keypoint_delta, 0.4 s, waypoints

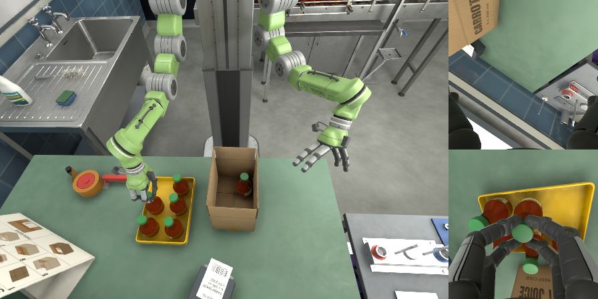R -314 756 340, -2 98 -17, 15 18 97, 4, tips 19 -10 145, 18 10 145, -18 10 145, -18 -11 145. L 286 667 377, -27 79 -56, 85 46 24, 126, tips 19 100 127, 18 -102 129, -18 -100 130, -18 102 129. Base. Camera 897, -4 82 58, 100 5 0

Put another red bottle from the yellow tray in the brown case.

R502415503498500498496499489t499511495i500483492m500482491r500520490 L500500500t500501499i500500500m500498499 B500500500
